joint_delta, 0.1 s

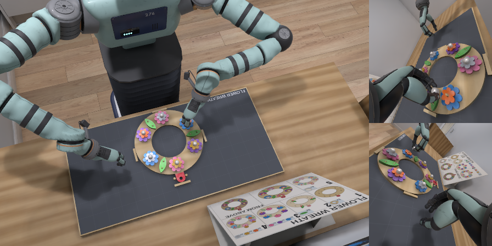R joints 98 77 -110 110 119 -26 -18, 484 -209 88, 0 0 -100, 50 87 0, 22, tips 12 22 105, 21 57 106, 5 57 105. L joints 65 61 -68 132 66 -69 66, 410 86 84, 1 0 -100, -71 71 -1, 9, tips 12 -27 105, 20 -50 105, 5 -48 106. Torso joints 224. Base. Camera 848 -121 1128, -38 17 -91, 30 95 5

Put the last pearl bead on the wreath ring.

R498500502497500499498501t500500500i500500500m500500500 L478492491513471492516491t500493498i499503499m501504499 B500500500
